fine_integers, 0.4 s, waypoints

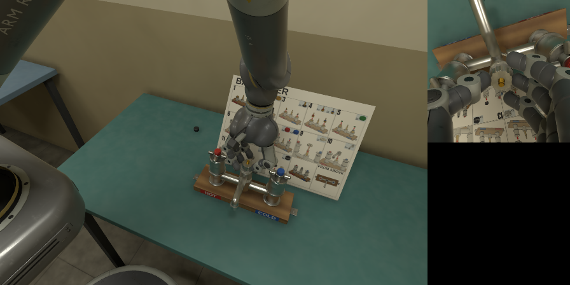R 503 -241 157, 0 0 -100, 22 98 0, 26, tips 0 -22 174, 30 18 176, 0 27 178, -30 18 176. Camera 72 -367 661, 62 34 -70, 49 -87 1
50342,-24065,15724,-3503,-31196,-8,2604,0,-2227,17442,3034,1755,17607,0,2707,17781,-3034,1850,17594

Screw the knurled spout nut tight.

50176,-23920,15765,-13063,-28551,-49,1104,0,-424,16783,3034,1161,17375,0,1107,17381,-3034,1250,17365
